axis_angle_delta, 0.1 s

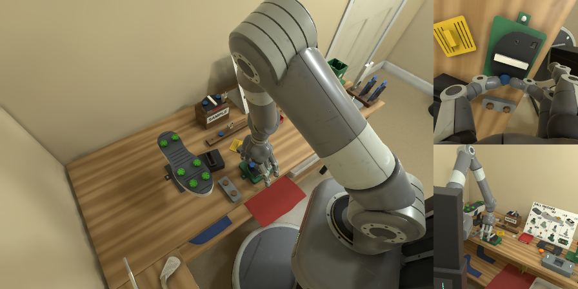R 375 -187 57, 0 0 -100, -98 21 0, 16, tips 0 -23 158, 30 95 176, 0 17 160, -30 96 176. Base. Camera 271 315 875, 28 -52 -81, -88 -48 0

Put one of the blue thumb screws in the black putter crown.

position: 0.0 0.0 -0.6; gripper: 0.1; thumb: 0.0 0.6 -0.3; index: 0.0 0.0 0.0; middle: 0.0 -0.8 -0.3; ring: 0.0 0.0 0.0
base: 0.0 0.0 0.0
